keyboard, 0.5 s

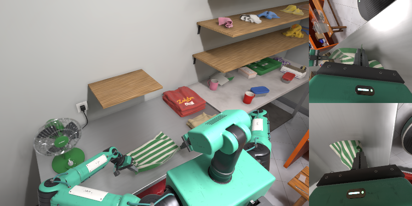R 197 1052 871, -37 87 32, 43 47 -77, 2. L -109 1053 690, 65 76 2, -76 64 14, 2. Base. Camera 1974, 0 61 79, 100 -1 0

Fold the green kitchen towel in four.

R> a28 r58 w46 l1 x2 L> a28 r58 w44 i1 q8 j1 x2
